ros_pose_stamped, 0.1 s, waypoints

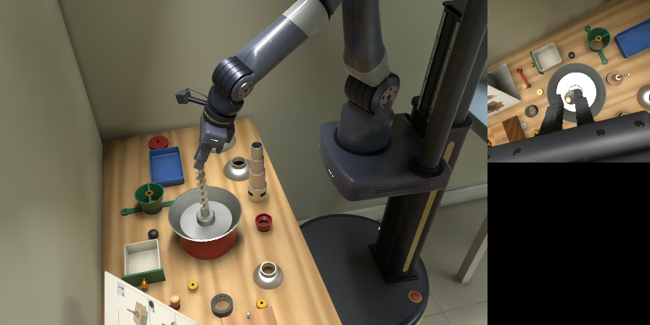R 535 171 286, 40 -3 -92, -9 -100 -1, 19. Camera 533 939 942, -10 -74 -66, -99 15 -3
pose: {position: {x: 0.5353, y: 0.1707, z: 0.2857}, orientation: {x: 0.978, y: -0.045, z: 0.203, w: 0.006}}
gripper: {position: 0.0194}

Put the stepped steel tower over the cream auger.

pose: {position: {x: 0.5303, y: 0.1714, z: 0.3057}, orientation: {x: 0.978, y: -0.046, z: 0.205, w: 0.012}}
gripper: {position: 0.0339}
